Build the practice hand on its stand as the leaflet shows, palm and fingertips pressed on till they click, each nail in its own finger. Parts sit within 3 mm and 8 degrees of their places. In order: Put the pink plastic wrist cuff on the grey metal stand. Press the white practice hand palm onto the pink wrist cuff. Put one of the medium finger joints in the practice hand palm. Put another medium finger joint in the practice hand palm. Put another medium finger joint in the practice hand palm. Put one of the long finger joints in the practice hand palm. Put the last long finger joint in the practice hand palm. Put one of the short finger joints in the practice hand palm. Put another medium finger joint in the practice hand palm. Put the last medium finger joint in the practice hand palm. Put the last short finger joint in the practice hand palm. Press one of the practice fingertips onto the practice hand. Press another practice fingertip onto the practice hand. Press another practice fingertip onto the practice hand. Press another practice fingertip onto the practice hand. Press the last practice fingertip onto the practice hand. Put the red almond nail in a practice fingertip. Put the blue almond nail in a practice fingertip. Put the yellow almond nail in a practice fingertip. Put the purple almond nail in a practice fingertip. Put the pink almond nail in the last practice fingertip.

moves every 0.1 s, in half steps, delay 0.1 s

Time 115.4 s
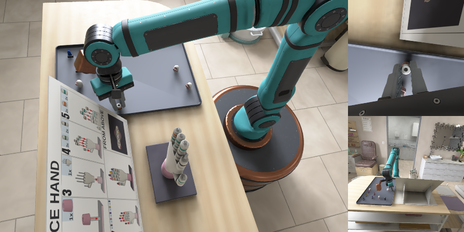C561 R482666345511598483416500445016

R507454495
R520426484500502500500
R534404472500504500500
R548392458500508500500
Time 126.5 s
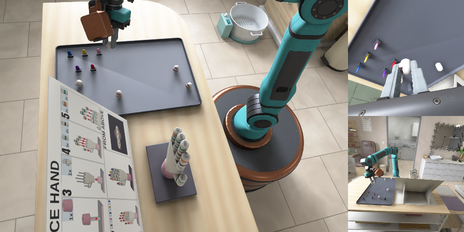C561 R472644389488595472592500461019

R552442378506566483500
R550448378508578482500
R551450380509582484500
R551452380510586486500
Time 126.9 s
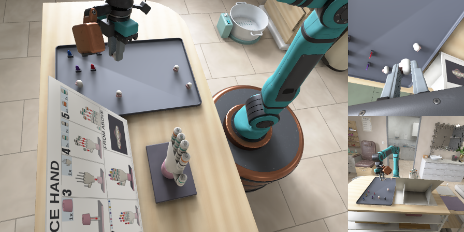C561 R480634368489597480573494432019

R551452380510586488500
R551454380511588489500
R551454380510588492500
R551454380511588496500
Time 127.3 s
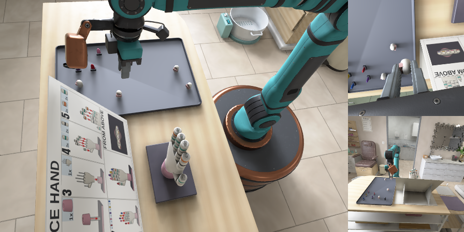C561 R489627348490599492530496405019

R551454382510588498500
R549454383511588500500
R549454383511588502500
R549454381512586504500
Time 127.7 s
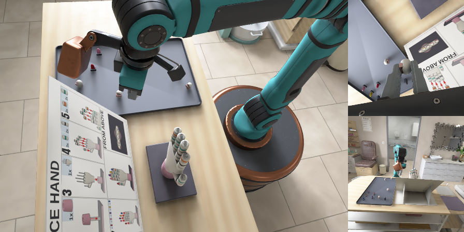C561 R497619328490599504478502403019

R551454380514586508500
R553454381512586510500
R554456383513586512500
R556456382512584515500
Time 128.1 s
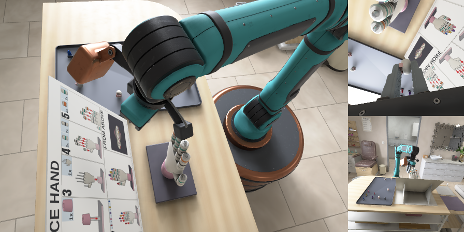C561 R506611307491598516432506427019

R556458384512580515500
R559464392509566514500
R557472408508548510500
R554486434504526505500
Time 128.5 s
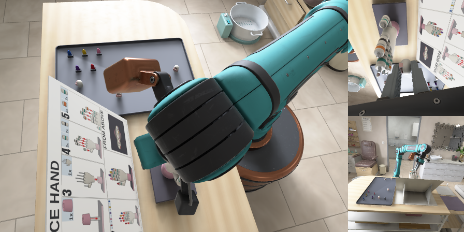C561 R515605287492596527406502466019

R550502462501512502500
R545530494
R542556514
R531576520500500500500
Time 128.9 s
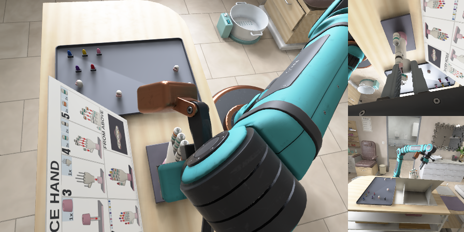C561 R524605278493595530403500477019

R521582516
R510568509
R504548505
R501524504
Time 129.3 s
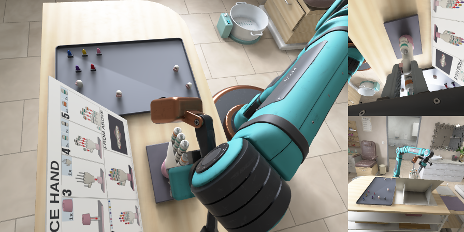C561 R528618281493595530403500477019

hold
hold
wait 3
R502496506
hold
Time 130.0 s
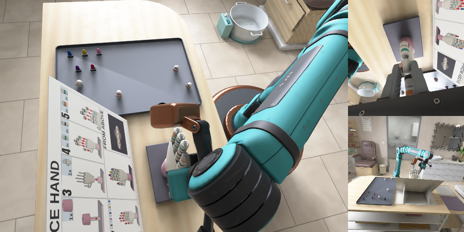C561 R528621281493595530403500477019

R500498506
hold
R501498504
hold
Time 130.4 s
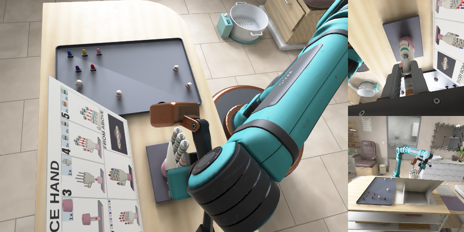C561 R528621281493595530403500477019

hold
R501504504
R502510506
R502518506
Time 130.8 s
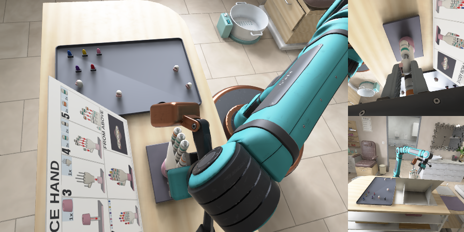C561 R528622281493595530403500477019

R501520504500498500500
R501522502
R501526504
R501522504
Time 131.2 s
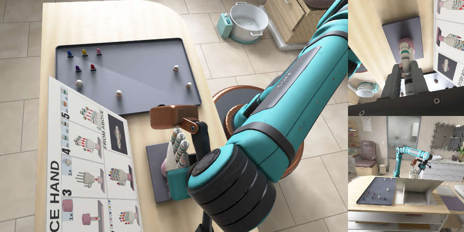C561 R528625281492595530403499476019

hold
R501502504
R501496504
R501494504
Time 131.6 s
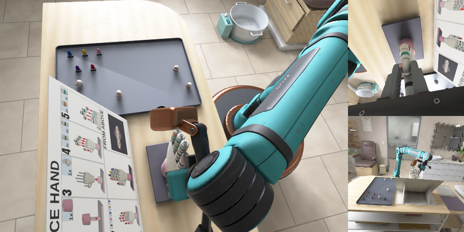C561 R528626281492595530403500476019

hold
hold
R501494504500500500518
hold
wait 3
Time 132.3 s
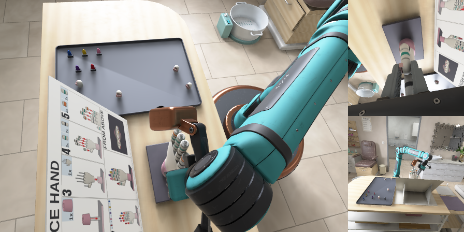C561 R528626281493595530403500476019

hold
R503494501
R500478500
R497456497
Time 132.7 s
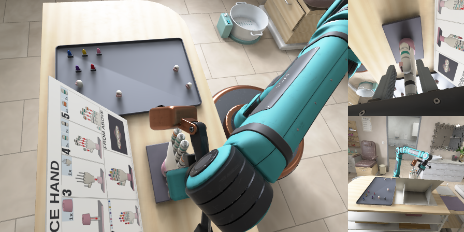C561 R528625282493595530403500476037

R480438486497498499500
R462434474495496498500
R447452467494490496500
R437478470491486493500
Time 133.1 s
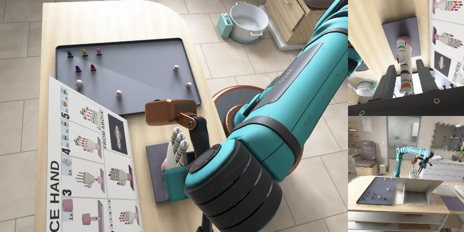C561 R525616279493595529403500475037

R434502500488476492500
R433518536486470490500
R437526571485464489500
R444530590485460489500
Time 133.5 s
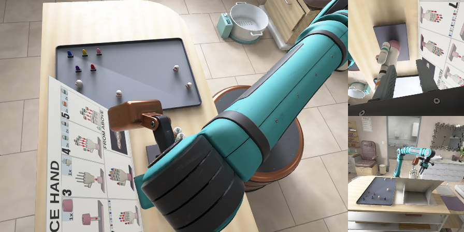C561 R512616279495598521408504462037

R449532601488456490500
R453532608491456493500
R455532613493456494500
R458534614493456494500
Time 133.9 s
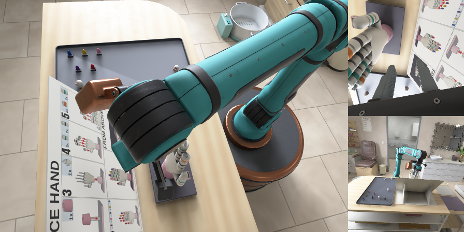C561 R504621293497599514419506442037

R461532616493454494500
R461532616494454496500
R461534616494454496500
R462536615494454496500
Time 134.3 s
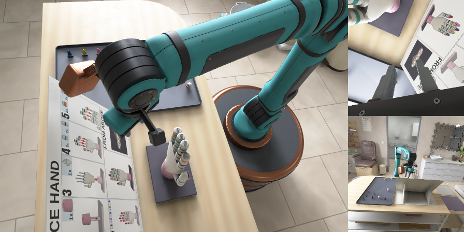C561 R497627312498600510438506422037

R464538614494454496500
R464540614493454498500
R465544612493454498500
R465548610493456498500
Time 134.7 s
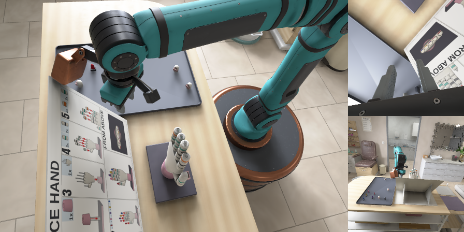C561 R489635334499600504465504406037

R465556605495458498500
R467562598495460498500
R474566583496470500500
R482566560498480501500
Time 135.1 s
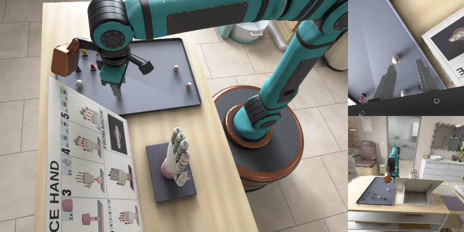C561 R483643350500600501487501401037

R492554535
R498540516
R501522504
R502508499500500500500
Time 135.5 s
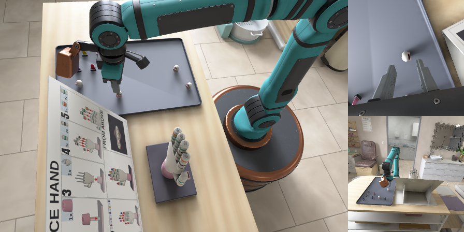C561 R481654358500600500496500400037

hold
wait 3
R502498499
R501498497
hold
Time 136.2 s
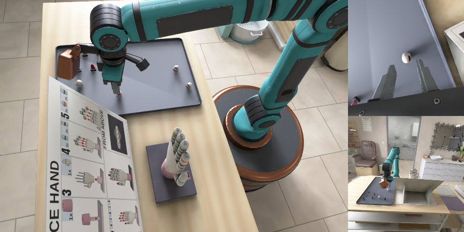C561 R481655358500600500496500400037

hold
hold
R503520501500502500500
R503542501
R503556501
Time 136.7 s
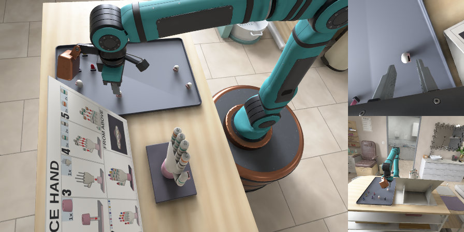C561 R481656357500600500495500400037

R502554499500502500500
R502540499
R502528499
hold
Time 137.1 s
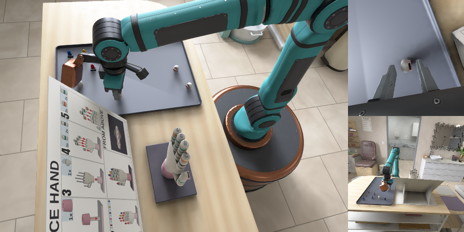C561 R481666358500600500494500400037

hold
hold
R502498499501500502473
hold
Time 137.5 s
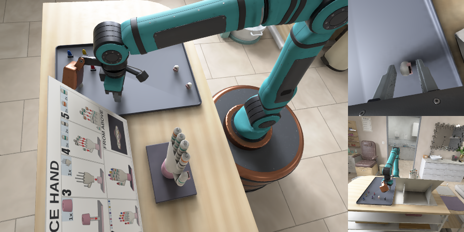C561 R481667358500600500494500400037

hold
R503498501500500500500
R503488501
R503468501
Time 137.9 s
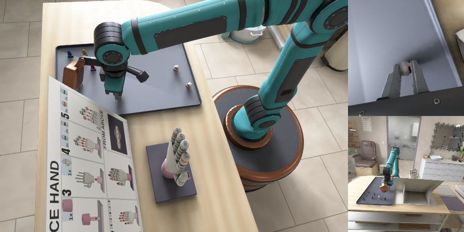C561 R481667358500600500494500400019

R509442501500496500500
R518416502500490500500
R532408505500480500500
R547418506500468500500
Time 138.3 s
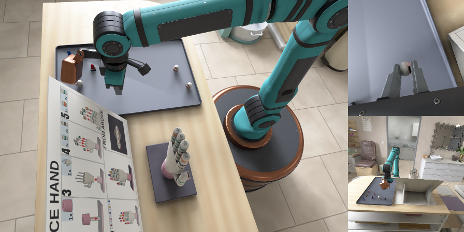C561 R482657358500600500497500400019

R559442508500460500500
R567466509500456500500
R570476505500454500500
R571478494500454500500
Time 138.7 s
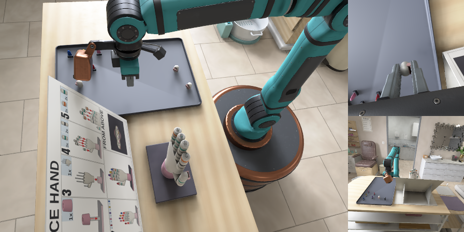C561 R492648359499600500521500402019

R566474481499454498500
R559466469499456498500
R551460459499456498500
R544456453500454500500
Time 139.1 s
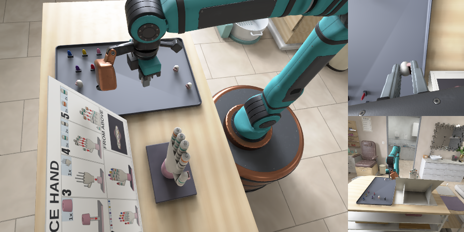C561 R503644356500600500546500411019

R536454450500454500500
R534454449500454500500
R529454446499456498500
R526452445497456499500
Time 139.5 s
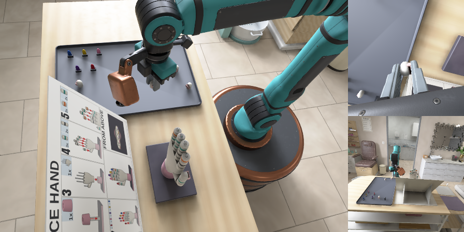C561 R509636347499600501569501427019

R524452446497454499500
R522452447498454501500
R522452445500454500500
R519452443500456500500
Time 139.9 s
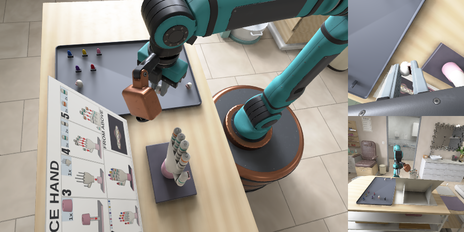C561 R513628338499600500586500449019

R519452443499456498500
R517452444499456498500
R517452444500454500500
R518452442500454500500
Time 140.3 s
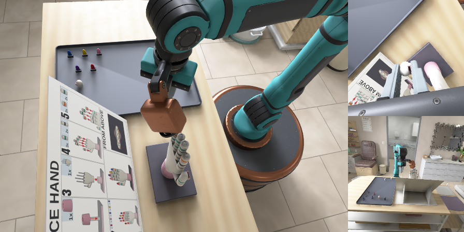C561 R516620328500600500596500473019

R518454442500454500500
R518454442497456499500
R520454439497456499500
R520452435498456501500
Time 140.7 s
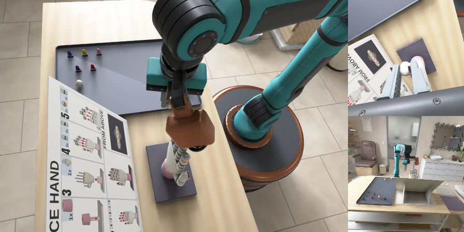C561 R519613318500600500600500500019

R523458431500462500500
R521468432500474500500
R517486444499486498500
R512504465
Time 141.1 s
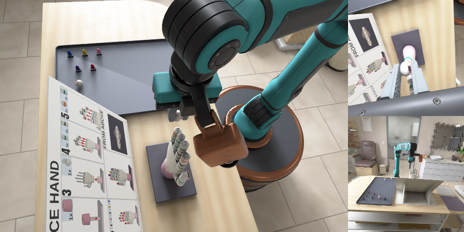C561 R522606306500600500598500521019

R507512485
hold
hold
hold
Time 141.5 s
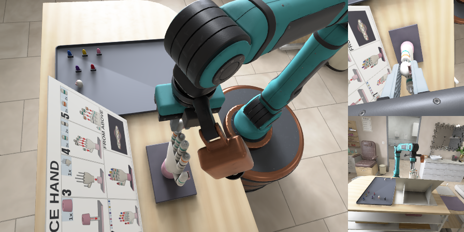C561 R523608303500600500597500522019

hold
hold
hold
R501498504
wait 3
R503504503
R503512503
R503520503
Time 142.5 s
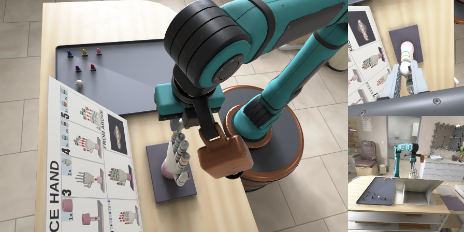C561 R523608303500600500597500522019

R501522502
R501522502
R503524503
hold
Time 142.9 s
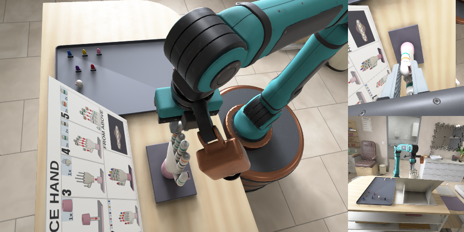C561 R523611303500600499597500522019

R503514501500500500500
R503502501
R503494501
hold
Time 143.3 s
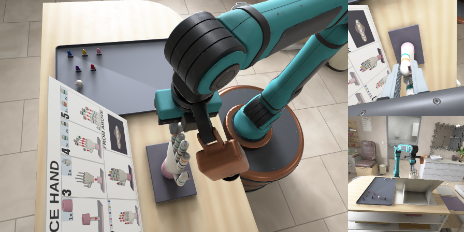C561 R523612303500600499597500522019

hold
R503494503
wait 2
R503494503500500500518
hold
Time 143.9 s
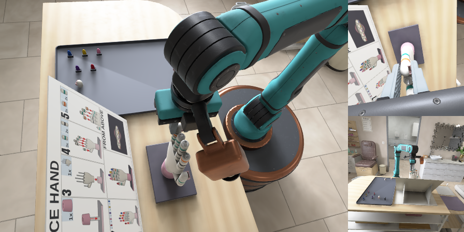C561 R523612303500600499597500522021

hold
hold
R501488502
R501468502
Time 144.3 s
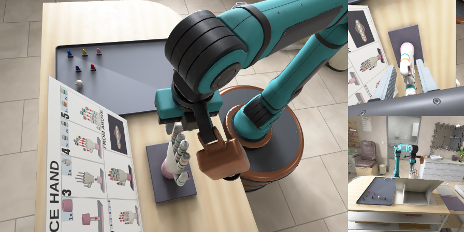C561 R523612303500600499597500522037

R488450509
R467440521
R438452539
R412472555
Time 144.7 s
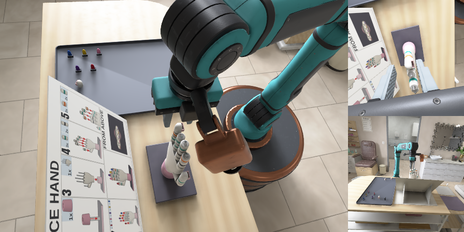C561 R520604305500600499597500522037

R397494567
R390510572500504500500
R388520572501512502500
R388528571501520502500
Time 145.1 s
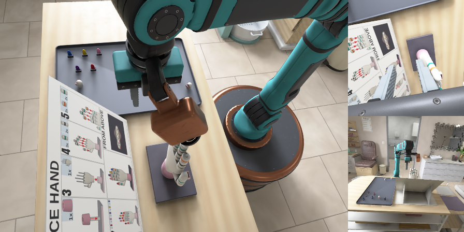C561 R503603315500600499598500521037

R390532570503524501500
R392536569503526501500
R392538571503528501500
R392538571501528502500
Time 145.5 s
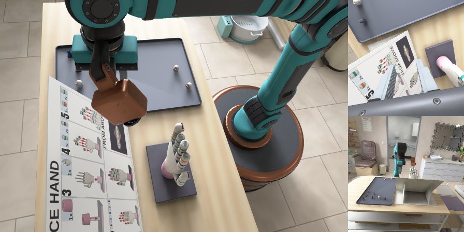C561 R483609327500600499600500508037

R393536573501528502500
R396534574501526502500
R398530580501526502500
R402528585501528502500
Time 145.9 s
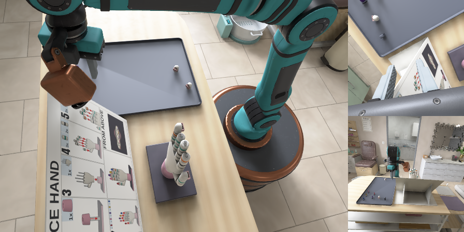C561 R465615339500600500600500491037

R411520587500524500500
R430510587502518499500
R454510582503512501500
R477524575
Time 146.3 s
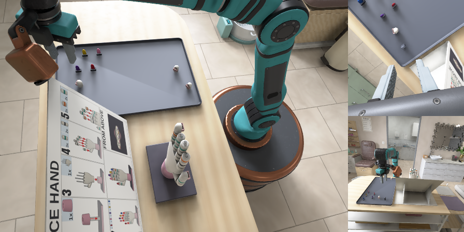C561 R450619354501600500598499478037

R493552560501502502500
R498586546
R501612530
R501624519
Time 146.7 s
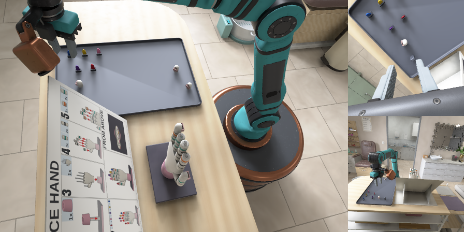C561 R447632364500600500597500476037

R504616509
R503602503
R503578501
R502556499
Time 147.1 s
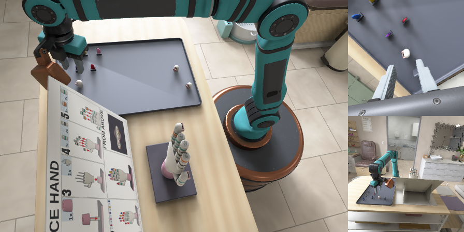C561 R447649366500600500597500476037

R502532499
hold
R502502499
hold
